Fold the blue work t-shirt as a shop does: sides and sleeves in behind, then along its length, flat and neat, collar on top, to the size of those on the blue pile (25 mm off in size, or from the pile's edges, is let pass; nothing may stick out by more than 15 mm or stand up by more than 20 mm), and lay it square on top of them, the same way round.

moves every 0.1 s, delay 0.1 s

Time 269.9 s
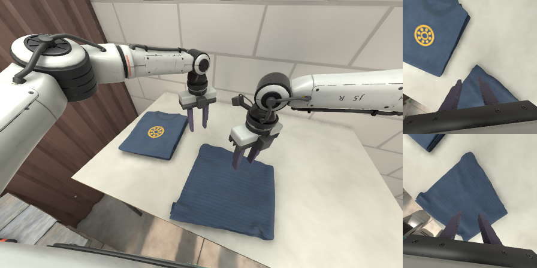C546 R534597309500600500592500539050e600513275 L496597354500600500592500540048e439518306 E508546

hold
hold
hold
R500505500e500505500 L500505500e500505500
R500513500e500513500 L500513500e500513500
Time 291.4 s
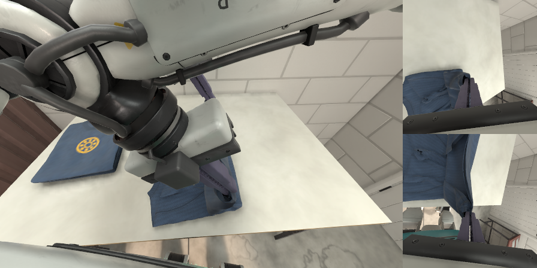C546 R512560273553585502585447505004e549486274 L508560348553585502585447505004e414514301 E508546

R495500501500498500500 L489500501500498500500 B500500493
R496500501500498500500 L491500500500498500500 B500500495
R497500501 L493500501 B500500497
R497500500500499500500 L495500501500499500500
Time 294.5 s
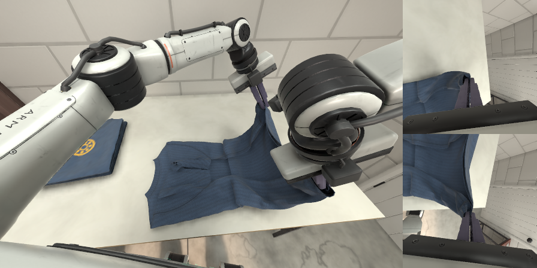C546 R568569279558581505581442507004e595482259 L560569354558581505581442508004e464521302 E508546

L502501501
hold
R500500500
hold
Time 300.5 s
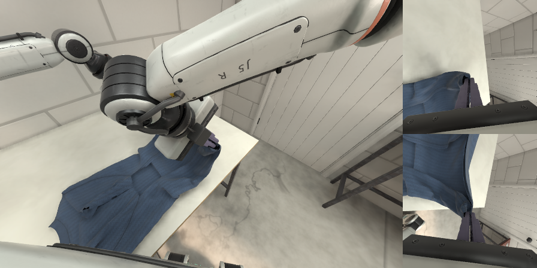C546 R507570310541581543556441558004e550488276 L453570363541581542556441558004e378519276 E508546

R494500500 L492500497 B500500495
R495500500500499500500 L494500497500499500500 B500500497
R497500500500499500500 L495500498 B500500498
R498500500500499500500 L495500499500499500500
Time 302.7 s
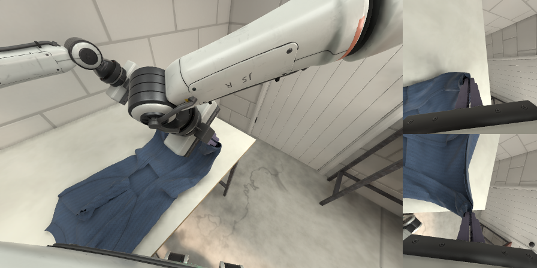C546 R512578318538582542556443561004e556494280 L456578369538583541556444561004e385521284 E508546

R522524523498500501500 L522524523498500501500
R521524522498500501500 L521524522499500502500e529503523
R521524522499500502500 L521524522499499502500
R521525522499500503500 L520524522499499502500
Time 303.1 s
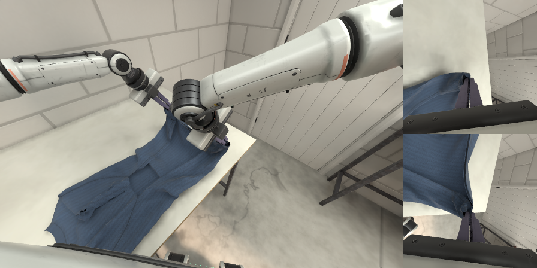C546 R521588328537585539557447562004e563500283 L466588379536585539558447562004e398523295 E508546

R520526522498500502500 L520526522499500502500
R519526522498500502500 L520526522499500502500
R519526521498500502500 L519527522498500502500
R520526520498500503500 L519526521498500502500
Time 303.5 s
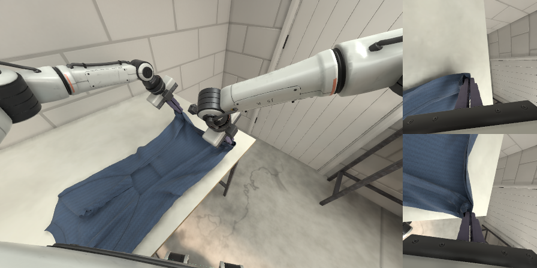C546 R530600338534587536559451564004e569508286 L475600389534587536559451564004e414530303 E508546

R518526520498500503500 L518525520498500503500
R517524519497500503500 L516524519498499503500
R513518514 L512518515498499503500
R508511508499500501500 L507511510
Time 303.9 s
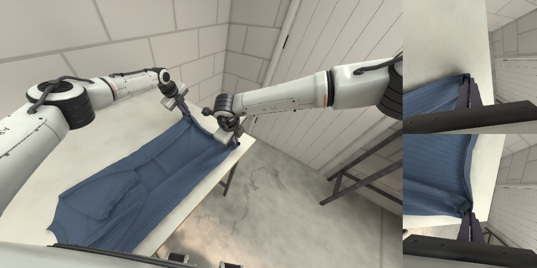C546 R538611346530590532561456566004e573516287 L483611397530590532561456566004e436539307 E508546

R504507505 L503506509
R504506505500500501500 L502506507500499501500e547510495
R503505504 L503506502e548510493
L502504498e527505496
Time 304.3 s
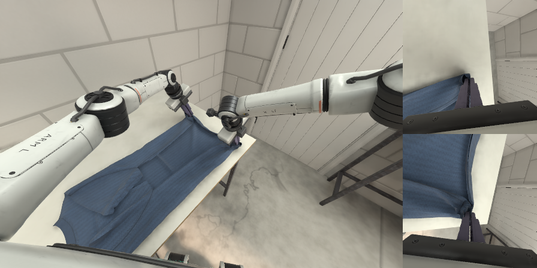C546 R540614349529590531561457566004e574519288 L485614400529591531561458567004e454544305 E508546

R500500500 Le508501499
R500500500500500500500 L499500500
R500500500 L500501500500500500500
hold
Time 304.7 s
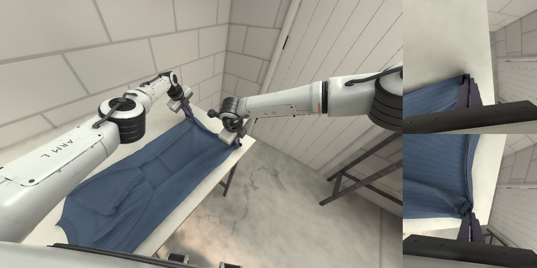C546 R540615349529590531561457566004e574519288 L485615400529591531561458567004e456545304 E508546

hold
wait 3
R499500500500500500518 L500500500500500500518
hold
R500500500
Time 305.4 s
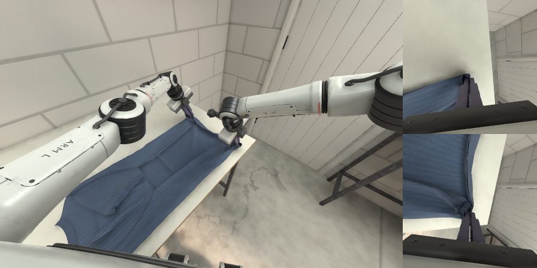C546 R540615349529590531562457566004e574519288 L485615399529591531561458567004e456545304 E508546

hold
hold
hold
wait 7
R501500501502500498500 L501499506502500498500e471496505
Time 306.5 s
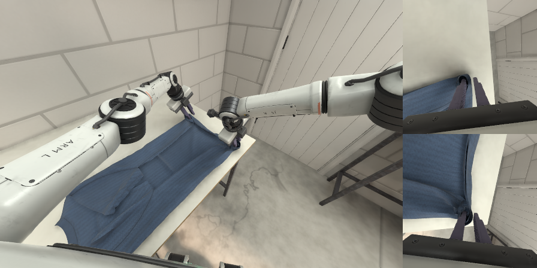C546 R540615349529590531562457566022e574519288 L485615400529591531561458567022e456545304 E508546

R503499503505500496500e493497500 L503499507505500496500e446494509
R505499506507500493500 L504499505507500493500e444498504
R508499508510500490500e487502503 L509496508511501490500
R511500511511500489500e492510503 L512498511512501489500
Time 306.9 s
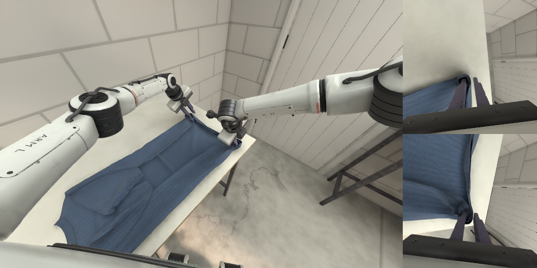C546 R542614351536585539558447562022e570518288 L487614402535585539558448563022e435543307 E508546

R512499514511499490500e496514503 L514498514511500488500
R512497514511499490500e499516502 L514498514510500489500
R512495513510500491507e498514502 L512495513510500491507
R508484509506500494500e501501500 L507484509507500494500
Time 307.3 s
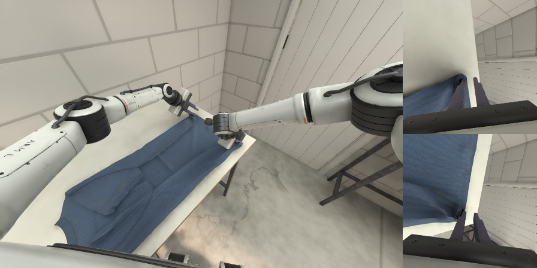C546 R547613357548571552548429553022e569524289 L492613408548571551548430552022e431548305 E508546

R504472504502500498510 L503473504502500498510
R500469500498500501500 L500468501498499501500
R499472499495499503503 L499471498496498502503
R497474498493498505500 L497474496495498503500
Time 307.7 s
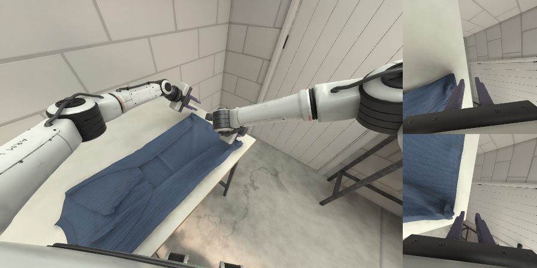C546 R548604358550568554546427551032e571520289 L494603410550568554546427550032e429544306 E508546

R494475497492497506500 L495475494494498504503
R492476495491497506500 L493475491493497504500
R490477493491497506505 L491477489493497503500
R487477491491497506500e505493497 L489478487493498503500e492477499
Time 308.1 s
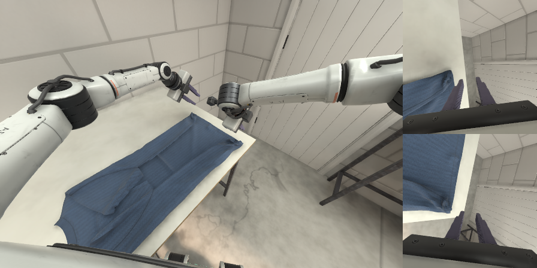C546 R546592357541578547549438561035e576512286 L492592407544575549547434558038e428535307 E508546

R485478489491498506503e501488496 L487478484493498504505
R483479488491498505500e497488497 L485478481493498504500
R480479487491497505503e496491498 L483480478493498503503
R478482485491497506500 L481482477493497503500
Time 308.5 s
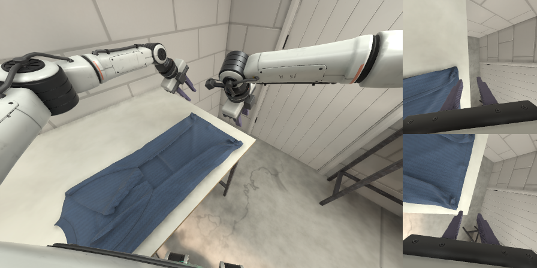C546 R538582352531588536551453572046e577507284 L485581399538583542548444567046e421523305 E508546

R477483483491498506503 L480483475493497504503
R475484481491498506500 L478483472493498504500
R473485481492497505500 L477485470493498504500
R476489484493498504500 L480489475494498503500
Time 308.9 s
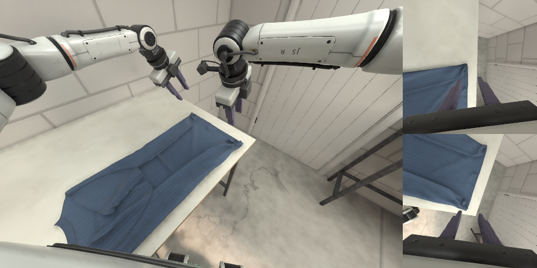C546 R529575345523594526552466578049e575505284 L477575389532588536548452574049e414517302 E508546

R482493487495499504500 L485493481496499502500
R491497493497499502500 L492497489497500501500
hold
R500500500
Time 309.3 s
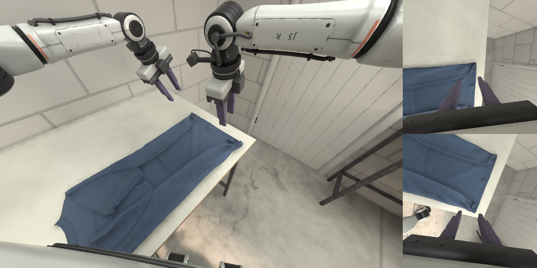C546 R522571339518597519551475582049e572504284 L470571380529591531548458577049e407514299 E508546

hold
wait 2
L500500500
R501501500
hold
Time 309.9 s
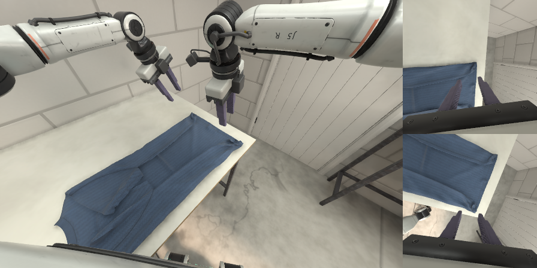C546 R522571339518597519551475582049e572504284 L470571380529591531548459577049e407514299 E508546

hold
hold
B500500498
B500500490
B500500477
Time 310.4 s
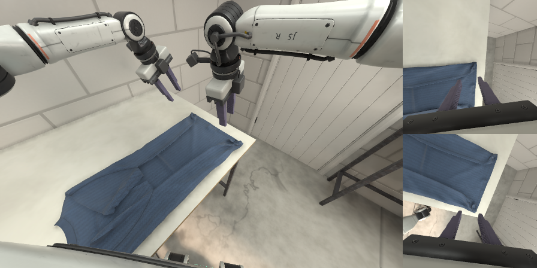C546 R522571339518597519551475582049e572504284 L470571380529591531548459577049e408514299 E508546

B500500464
L502500500 B500500453
R501500500 L502500500 B500500444
R501500500 B500500436
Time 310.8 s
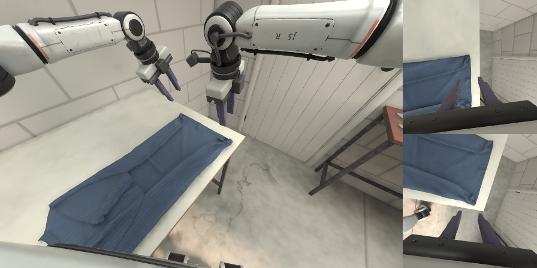C546 R522571339518597519551475582049e574504282 L471571380529591530548459577049e410514301 E508546

R501500500 L501500500 B500500430
R501500500 B500500426
B500500425
B500500425
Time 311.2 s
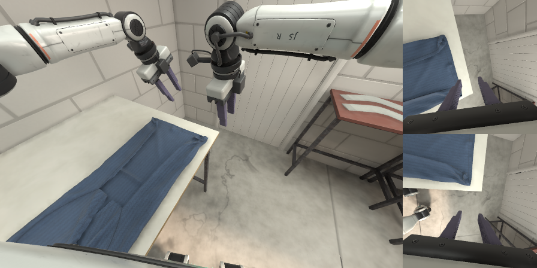C546 R522571339518597519551475582049e574504282 L471571380529591530548459577049e411514301 E508546

B500500428
B500500433
B500500440
B500500449
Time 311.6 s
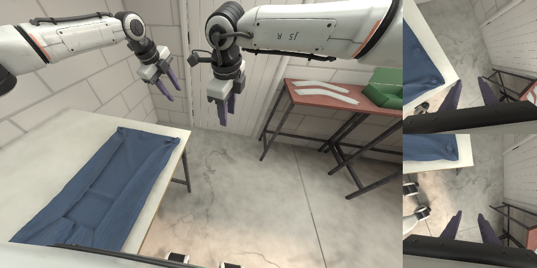C546 R522571339517597519551475582049e574504282 L471571380528591530548459578049e410514301 E508546

B500500459
R499500500 L499500500 B500500471
L498500500 B500500484
R498500500 L497500500 B503500495
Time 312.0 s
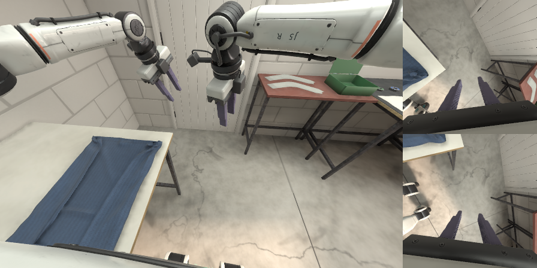C546 R522571339517597519551475582049e572504284 L471571380528591530548459577049e408514299 E508546

B514500500
B529500501
B541500500
B545500499
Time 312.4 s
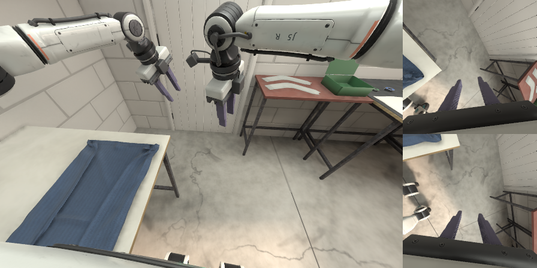C546 R522571339518597519551474582049e572504287 L470571380529591531548458577049e408515302 E508546

B538500500
B523500500
B507500501
B499500506
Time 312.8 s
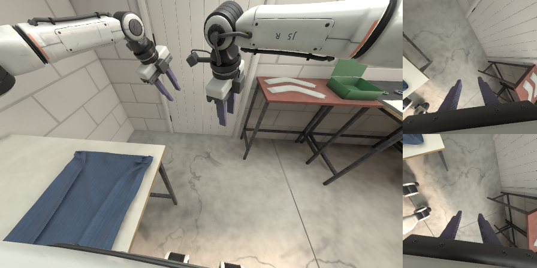C546 R522572339518597518551475582049e572504283 L470572380528591530548459578049e407514298 E508546

B498500513
B499500520
L499501501 B500500527
R499500500 B500500534
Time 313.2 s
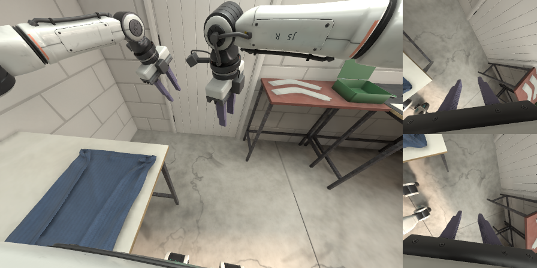C546 R522571339518597519551475582049e571504285 L470571380528591531548459577049e406514297 E508546

B500500541
L499500500e500496499 B500500547
B501500552
B501500558
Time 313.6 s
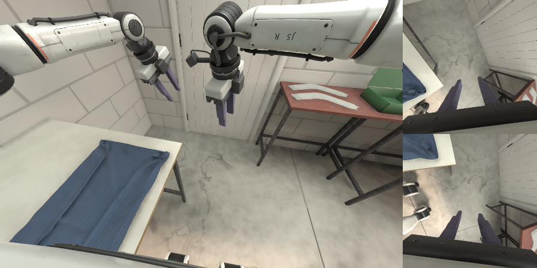C546 R521571339518597519551475582049e570504286 L470571380528591531548459577049e405514296 E508546

R499500500 B500500563
L499500500 B500500568
B500500571
L499500500500499500500 B500500575
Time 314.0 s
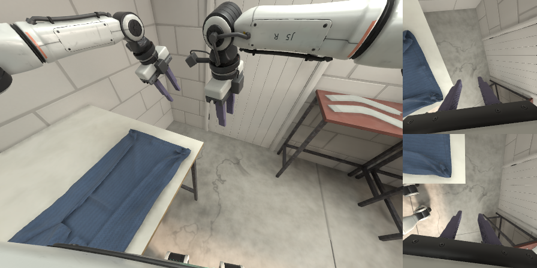C546 R521571339518597519551475582049e569504286 L470571380529591531548459577049e405514296 E508546

B500500578
B500500580
B500500581
B500500583
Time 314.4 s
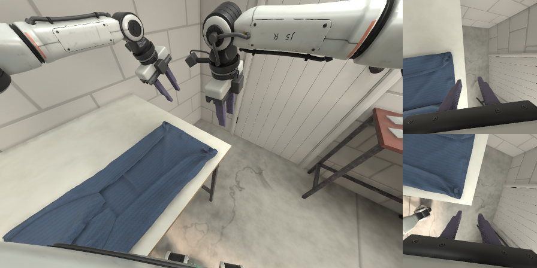C546 R521571339518597519551475582049e569504286 L470571380528591531547459578049e404514295 E508546

B500500583
B500500583
B500500582
B500500580
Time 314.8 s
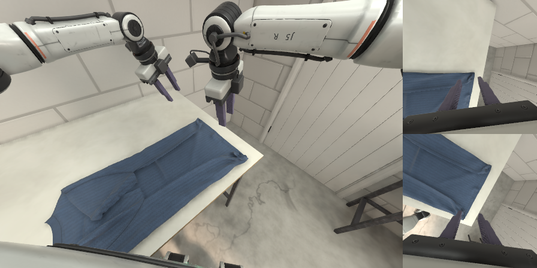C546 R521571339518597519551475582049e569504286 L470571380529591531547459578049e404514295 E508546

B500500578
B500500576
B500500573
B500500569
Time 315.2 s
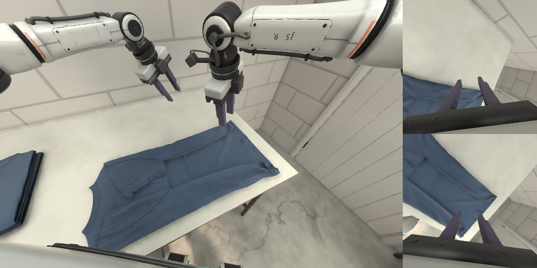C546 R521571339518597519551475582049e571504284 L470571380529591531547459578049e407514298 E508546

B500500564
B500500559
L501500500 B500500554
B500500548
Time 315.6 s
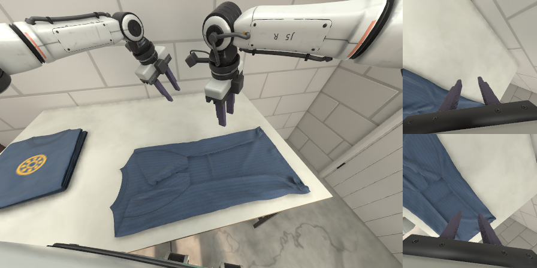C546 R521571339518597519551475582049e570504286 L470571380529591531547459578049e405514296 E508546

B500500542
R501500500 L501500500 B500500536
B500500529
B500500522
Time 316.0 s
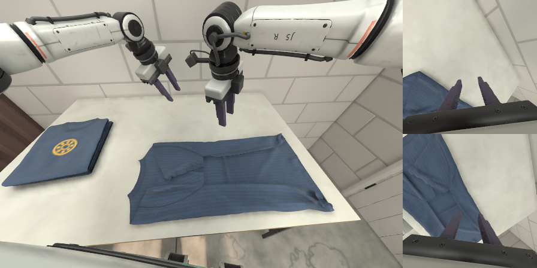C546 R521571339518597519551475582049e571504285 L470571380529591531547459578049e406514297 E508546

R501500500 L501500500 B500500515
L502500500500501500500 B500500508
R501500500 L501500500
hold
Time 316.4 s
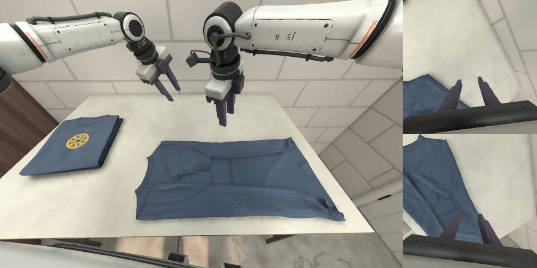C546 R522571339518597519551475582049e572504284 L470571380529591531548459577049e407514298 E508546

hold
hold
R503501497499498500500 L502503493499497500503
R508502492498496501503 L504506485497494501504
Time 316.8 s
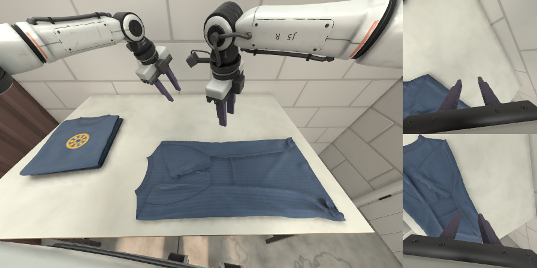C546 R522571339518597519551475582049e572504284 L470571380529591531548459578049e407514298 E508546

R512504488498494502500 L506508477495490502500
R515505485497492502500 L508511471494488502507
R517505484496492501500 L509513468494487502500
R516505484496492501500 L509513468494486502500e501492498
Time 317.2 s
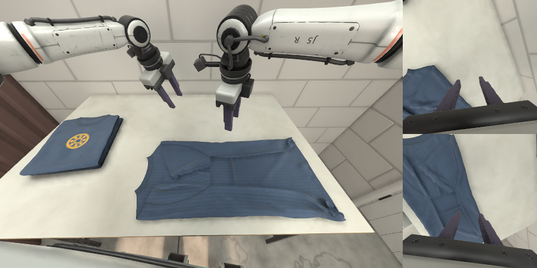C546 R527573334514598517543479588052e583505281 L473576369522593528536466587056e405512297 E508546

R516505484496491502500 L509512468493486502500e503491498
R517505484496491502500 L509513467493487501504e504493500
R517505484496492502500 L509513467493487501500e504494500
R516504484496492501500 L509512468493486502500
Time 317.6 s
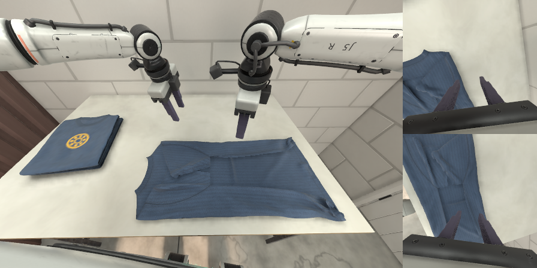C546 R534575327510599513533484593052e591507278 L477580357515596524520474594060e406509296 E508546

R516505484496491501500 L509512468493486502500
R517505484496491502500 L509513468493486502504
R517505484496492502500 L508513468493487502500
R516505484496492501503 L508513468493487502503
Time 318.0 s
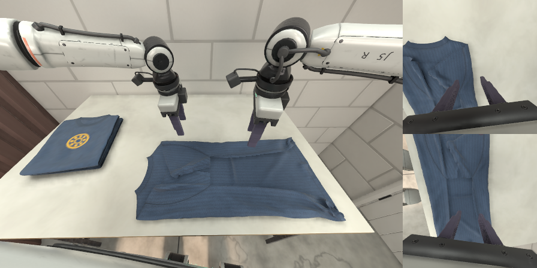C546 R542577320505600509519491598052e603510272 L481587341507599516497485599064e410507298 E508546

R516505484496491501500 L509513468493486502500e511496503
R516505484497491502500 L509513468493486501500e511497503
R517505484497492502500 L509512468494487501500e510498503
R516505484496492501500 L508512468494487502503
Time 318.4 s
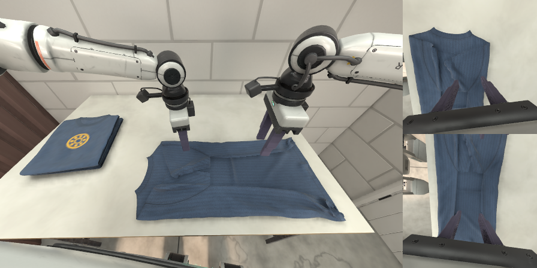C546 R549580312502600504506496600052e611513266 L485592327503600507477494597067e415506299 E508546

R512504487496493501500 L507510474495489502500
R509503491498495501500 L505507482496492501500
R505501495499498500500 L503503491
hold
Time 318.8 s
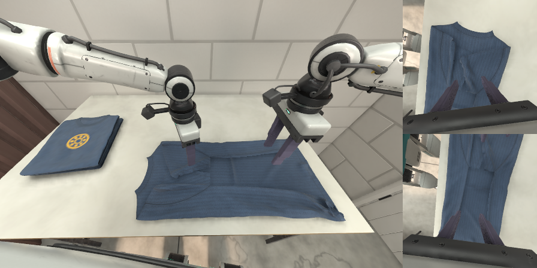C546 R554582307500600500497500600055e615515263 L488596317500600501463499593070e418506300 E508546

L500500500499500500500
hold
hold
L498507498500500500496
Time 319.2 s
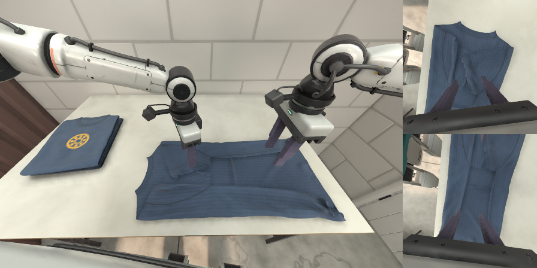C546 R554581307500600500497500600055e615514263 L488596316500600500463500593070e418507300 E508546

L497515495500500500488
L496523493
L496529493501500499484e500510503
L497533494e502512504
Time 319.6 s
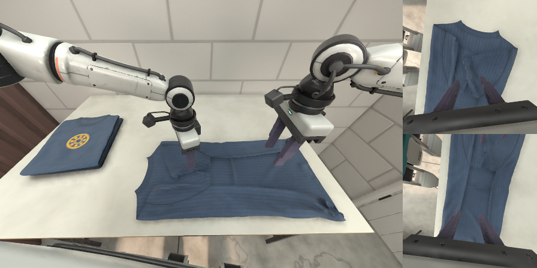C546 R554581307500600500497500600055e615514263 L487604314500600500463500593054e418510301 E508546

L498532496500501500500e505515505
L500526499e506514505
L500518500e503508503
L500510499
